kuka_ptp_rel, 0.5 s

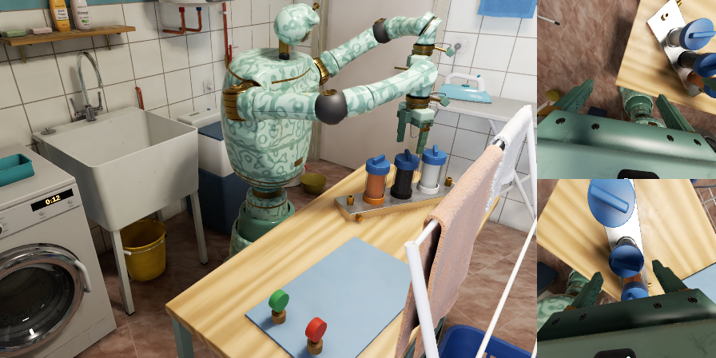R joints 105 3 -80 62 -135 128 140, 555 -2 1063, 0 0 -100, 81 -59 0, 87. L joints 140 43 -111 93 160 -119 87, 484 247 1168, 0 0 -100, 0 -100 0, 110. Torso joints 296. Base. Camera 835 -1160 1539, -51 72 -47, 82 58 -1

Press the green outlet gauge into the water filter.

R: PTP_REL {A1 -0.02, A2 0.13, A3 0.03, A4 0.15, A5 0.01, A6 -0.01, A7 0.02}
L: PTP_REL {A1 0.02, A2 -0.10, A3 0.00, A4 -0.01, A5 0.03, A6 0.01, A7 0.07}
SET_base({forward -7.6, left -59.6, turn_left 1.06})
